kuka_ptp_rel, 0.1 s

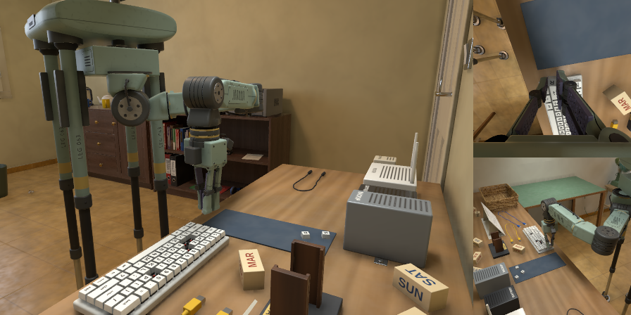R joints -61 93 83 124 -96 -94 17, 625 -8 797, 0 0 -100, 98 17 0, 15. Torso joints 572. Base. Camera 1181 -395 1061, -74 63 -23, 65 76 0

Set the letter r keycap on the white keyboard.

PTP_REL {A1 2.17, A2 0.94, A3 0.16, A4 -1.62, A5 -0.60, A6 0.25, A7 -10.14}
GRIP(9.7)
